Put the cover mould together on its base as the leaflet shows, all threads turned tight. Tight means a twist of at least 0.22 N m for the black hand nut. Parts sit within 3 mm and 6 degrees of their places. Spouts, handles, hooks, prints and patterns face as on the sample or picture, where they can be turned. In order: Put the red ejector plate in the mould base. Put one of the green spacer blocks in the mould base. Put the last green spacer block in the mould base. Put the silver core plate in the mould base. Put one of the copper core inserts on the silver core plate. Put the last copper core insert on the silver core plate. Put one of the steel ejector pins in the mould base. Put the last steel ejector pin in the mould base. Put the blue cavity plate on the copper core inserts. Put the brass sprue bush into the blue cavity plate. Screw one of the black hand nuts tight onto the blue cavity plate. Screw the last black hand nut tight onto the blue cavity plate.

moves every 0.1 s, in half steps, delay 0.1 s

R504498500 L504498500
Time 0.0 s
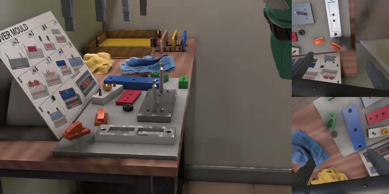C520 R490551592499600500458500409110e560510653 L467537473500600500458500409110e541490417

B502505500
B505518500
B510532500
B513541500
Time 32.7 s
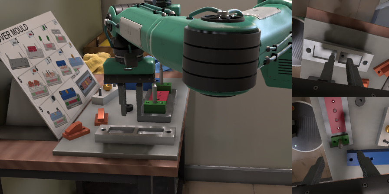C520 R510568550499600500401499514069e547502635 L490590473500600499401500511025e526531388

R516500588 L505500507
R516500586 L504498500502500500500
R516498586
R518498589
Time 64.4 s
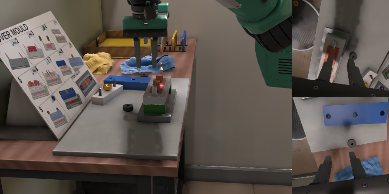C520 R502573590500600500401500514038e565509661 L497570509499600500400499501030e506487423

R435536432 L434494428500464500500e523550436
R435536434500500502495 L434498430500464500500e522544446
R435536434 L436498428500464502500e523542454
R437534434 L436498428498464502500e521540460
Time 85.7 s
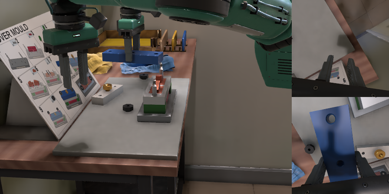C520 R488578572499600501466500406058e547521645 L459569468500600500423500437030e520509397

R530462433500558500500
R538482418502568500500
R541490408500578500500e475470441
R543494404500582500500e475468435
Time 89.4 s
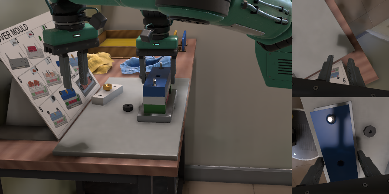C520 R506587526499600501401499514071e535512613 L459569468500600500423500437030e519509397

R502468502
R498458504
R491460507500500500497e507480505
R471474521e505490507
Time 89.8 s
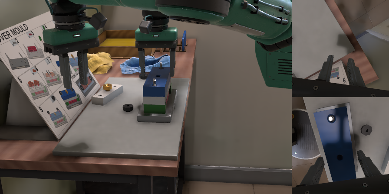C520 R506580527499600500401499514071e535509613 L459569468500600500423500437030e519509397

R450490534500500500489
R430498544
R420502551498500502488
R415512555
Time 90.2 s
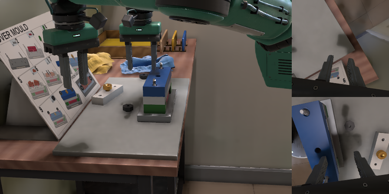C520 R493578534500600500401500514047e536509616 L459569468500600500423500437030e519509397

R417524555
R419536553
R426544548
R444538536
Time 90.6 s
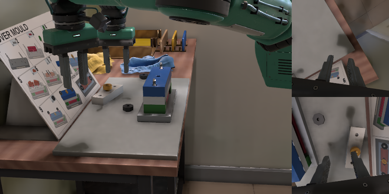C520 R474584546500600500401500514045e535516617 L459569468500600500423500437030e519509397

R467522522
R487508509
R500500502
hold
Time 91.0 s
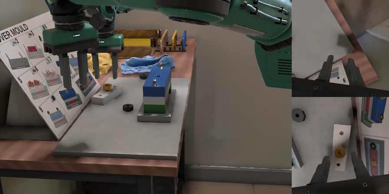C520 R467589550499600500401500514045e533522616 L459569468500600500423500437030e519509397

hold
R502514500
R504530500
R504536500
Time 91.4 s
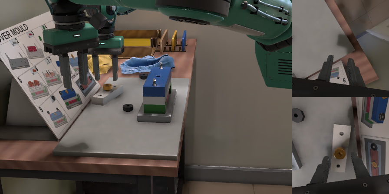C520 R467591550499600500401499514045e533522616 L459569468500600500423500437030e519509397

R504530502
R504516500
R504504500
hold
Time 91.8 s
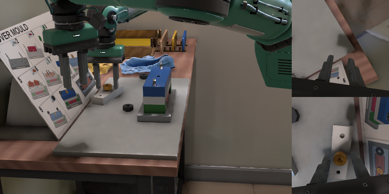C520 R467597550499600500401499514045e533526616 L459569468500600500423500437030e519509397

R502498502500500500460
R502498502500500500460
R502498500500500500460
R504498500500500500473
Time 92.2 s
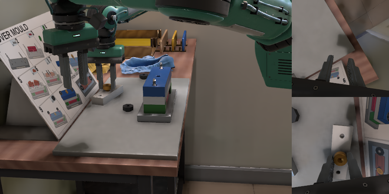C520 R467597551499600500401499514027e533526616 L459569468500600500423500437030e519509397

R504496500
R502492500
R502486500
R502476502
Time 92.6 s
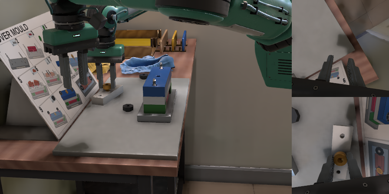C520 R467596550500600500401500514027e533526616 L459569468500600500423500437030e519509397

R502470502
R504468500
R504472500
R502484500
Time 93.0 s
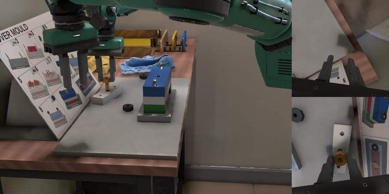C520 R467591550499600500401499514027e533523616 L459569468500600500423500437030e519509397

hold
hold
hold
R513488495
R525476489e502480498
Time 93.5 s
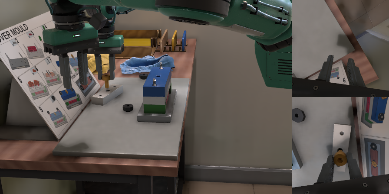C520 R467590550499600500401500514027e533522616 L459569468500600500423500437030e519509397

R545460477
R562446467
R573440460
R578440457500500498500
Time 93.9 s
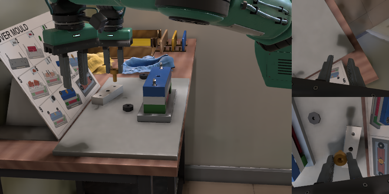C520 R476582545499600500401499514027e535515617 L459569468500600500423500437030e519509397

R580448453
R580462453
R580478455
R575492458
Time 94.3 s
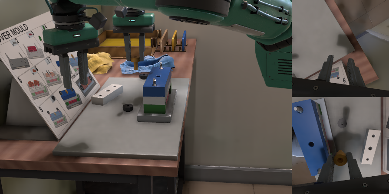C520 R493571535499600500401499514027e537507617 L459569468500600500423500437030e519509397

R560500467
R543504477e498492484
R523508489
R510510497
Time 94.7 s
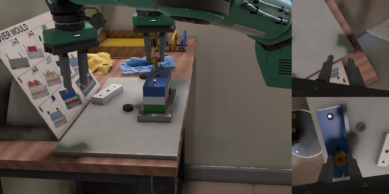C520 R506571527500600500401500514027e537504614 L459569468500600500423500437030e519509397

R504508500
hold
hold
hold
